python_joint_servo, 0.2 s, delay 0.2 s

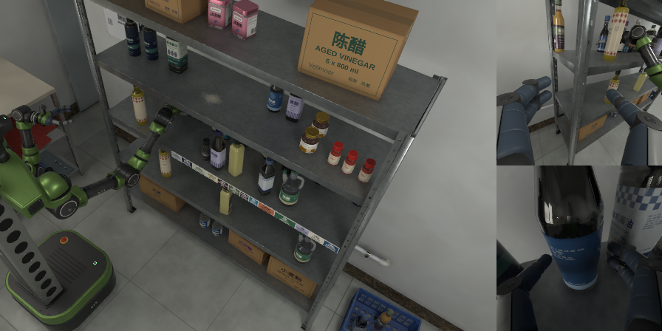R joints 4 63 69 34 -62 77, 935 -246 1010, 92 -24 -31, -25 -97 0, 83, tips 0 -50 146, 12 49 147, -12 50 146. L joints 35 24 137 105 -99 75, 507 233 976, 84 -53 -9, -53 -85 0, 82, tips 0 50 145, 12 -49 147, -12 -49 146. Torso joints 272. Base. Camera -385 -1367 2442, 59 31 -74, 54 -84 8
right.servo_j([0.064, 1.100, 1.211, 0.591, -1.089, 1.341])
right.gripper.move(0.083)
right.move_thumb(0.000, -0.050, 0.146)
right.move_index(0.012, 0.049, 0.147)
right.move_middle(-0.012, 0.050, 0.146)
left.servo_j([0.609, 0.414, 2.396, 1.833, -1.731, 1.305])
left.gripper.move(0.082)
left.move_thumb(0.000, 0.050, 0.145)
left.move_index(0.012, -0.049, 0.147)
left.move_middle(-0.012, -0.049, 0.146)
torso.move(0.272)
base.move(0.000, 0.000, 0.000)

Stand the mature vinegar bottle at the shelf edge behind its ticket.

right.servo_j([0.064, 1.100, 1.211, 0.592, -1.088, 1.341])
right.gripper.move(0.073)
right.move_thumb(0.000, -0.046, 0.146)
right.move_index(0.012, 0.043, 0.147)
right.move_middle(-0.012, 0.043, 0.146)
left.gripper.move(0.081)
left.move_middle(-0.012, -0.050, 0.146)
